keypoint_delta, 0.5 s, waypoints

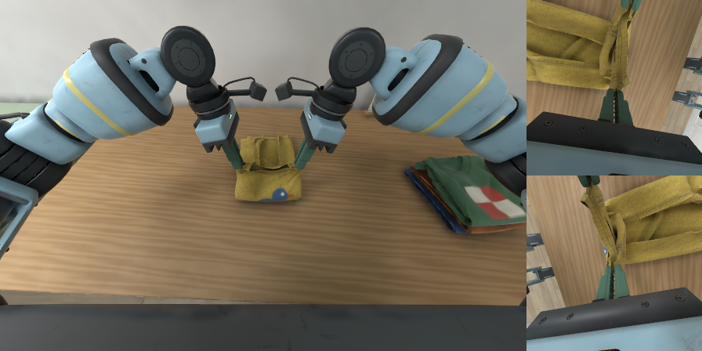R 85 297 273, -24 96 -12, 1 12 99, 4. L -59 296 271, 23 96 -13, -4 -13 -99, 4. Base. Head 0 52. Camera 1228, 0 79 62, 100 0 0

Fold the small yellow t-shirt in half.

R500500500500501504500500495 L500500500500500495500501504 B525500500 E501500
